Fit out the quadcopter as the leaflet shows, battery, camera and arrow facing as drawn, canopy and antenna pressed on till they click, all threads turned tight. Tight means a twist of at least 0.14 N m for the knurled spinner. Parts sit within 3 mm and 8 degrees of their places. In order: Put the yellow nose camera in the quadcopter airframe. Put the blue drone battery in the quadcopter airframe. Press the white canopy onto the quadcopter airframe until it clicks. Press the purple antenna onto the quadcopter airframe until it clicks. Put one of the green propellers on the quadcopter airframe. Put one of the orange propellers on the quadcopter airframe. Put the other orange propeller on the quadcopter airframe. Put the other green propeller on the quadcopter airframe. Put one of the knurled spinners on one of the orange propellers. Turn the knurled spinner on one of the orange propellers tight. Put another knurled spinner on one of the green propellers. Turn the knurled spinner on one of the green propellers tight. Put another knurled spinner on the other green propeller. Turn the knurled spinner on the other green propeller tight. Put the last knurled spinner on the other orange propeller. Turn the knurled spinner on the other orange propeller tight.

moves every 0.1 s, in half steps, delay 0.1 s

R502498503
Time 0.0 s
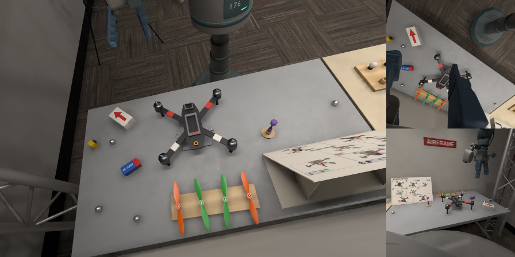C562 R455586380501600500589499546090e494474453

R509504504503496501500
R523514507508492505500
R538524510514480515500
R547532512523466531500
R548536511526456540500
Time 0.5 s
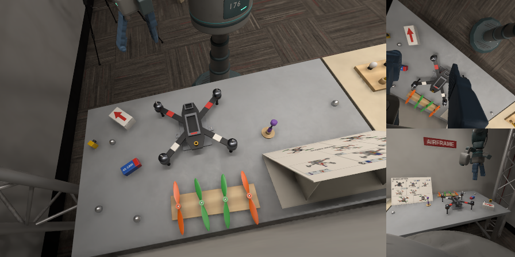C562 R461591381492599508583502556090e497474451

R546534510527450545500
R541530510525448546500
R542528508522446545500
R543528505519444543500
R544528504518442541500
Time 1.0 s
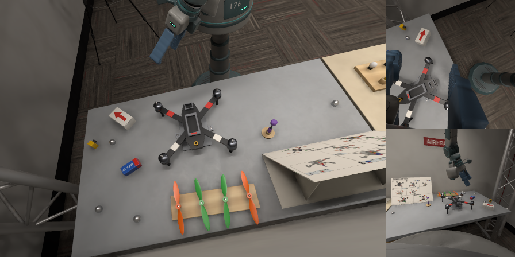C562 R473600383447584514544512589090e514478441

R546530503515438537500
R549530501513436534500
R551530500512436528500
R553532499511436522500
R554534500509436515500
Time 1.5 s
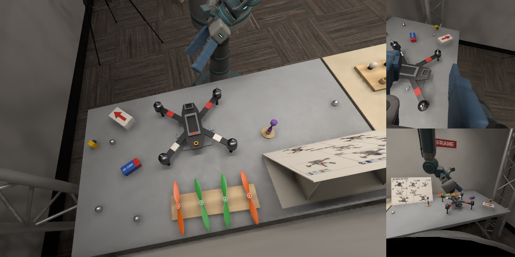C562 R485609383424563484483504598090e530483436

R557536501509438511500
R558536500506440506500
R558536500504442500500
R559538502506446494500
R560538503507450489500
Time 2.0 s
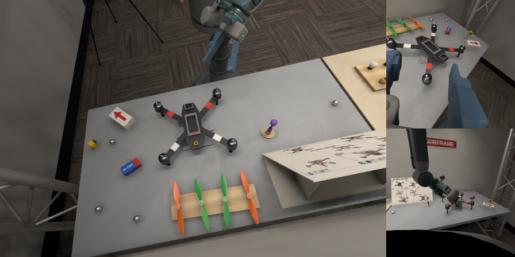C562 R501620383440561448433496574090e537487433

R559536504506458487500
R552534506504470488500
R540526504503480493500
R525514503502488496500
R513506502
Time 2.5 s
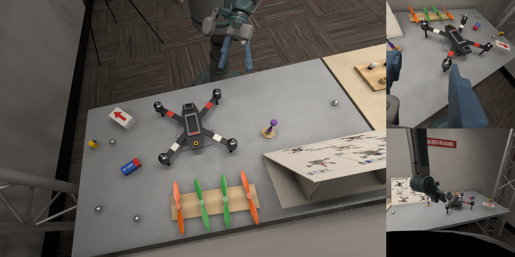C562 R514629384462567436414500550090e537490430

R504500502
hold
hold
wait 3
R500496504
R500494504
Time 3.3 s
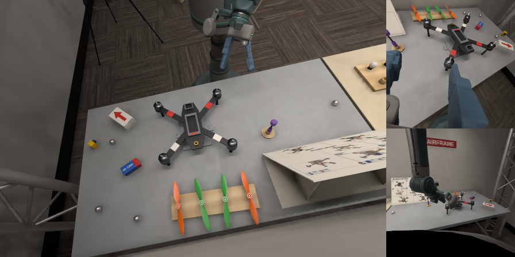C562 R515630384464568436413500550090e538491430

hold
hold
hold
B500498500
B499493500
B499486500
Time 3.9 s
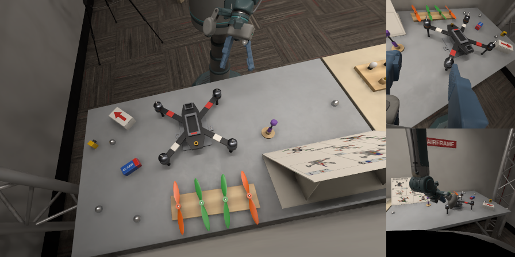C562 R515629384464568436413500550090e537491430

B498479500
B497472500
B496465500
B496458500
B496453500
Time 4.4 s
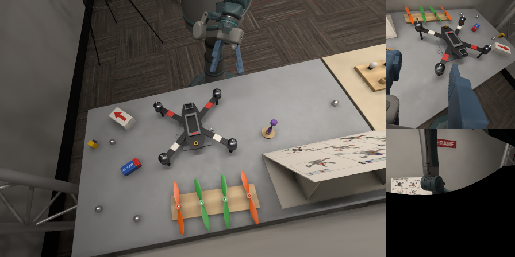C562 R503629380464568436413500550090e526491426

B495448500
B495443500
B494438500
B494435500
B493432499
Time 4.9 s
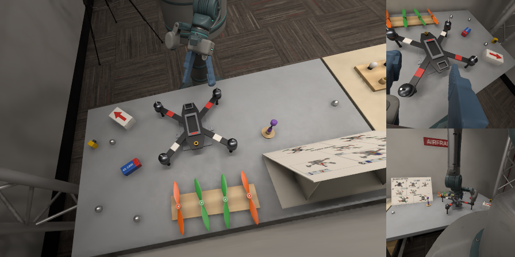C562 R476629369464568436413500550090e498491415

B493430499
B493429500
B494428500
B493428500
B493429500
